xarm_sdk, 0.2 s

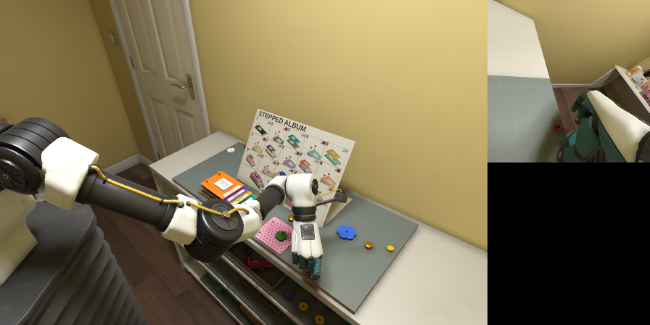R 175 -664 854, 0 1 -100, -100 -8 0, 33, tips 15 14 110, 15 80 110, 6 44 74, -10 40 66, -21 39 60. Base. Camera -353 -589 1558, 82 13 -56, 10 -99 -8
arm.set_servo_cartesian([174.5, -664.2, 854.2, -179.9, 0.4, -85.4])
arm.set_gripper_position(289)
arm.move_thumb(15.4, 14.2, 109.6)
arm.move_index(15.3, 79.9, 110.2)
arm.move_middle(6.0, 43.8, 74.0)
arm.move_ring(-9.9, 40.3, 65.8)
arm.move_little(-21.4, 39.4, 59.7)
base.move(0.0, 0.0, 0.0)

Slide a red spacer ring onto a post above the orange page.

arm.set_servo_cartesian([174.8, -664.0, 844.9, -179.9, 0.0, -85.4])
arm.set_gripper_position(148)
arm.move_thumb(17.1, 25.0, 106.5)
arm.move_index(17.0, 69.3, 108.0)
arm.move_middle(6.0, 43.9, 74.0)
arm.move_little(-20.8, 39.5, 59.0)
base.move(-0.1, -0.1, 0.0)
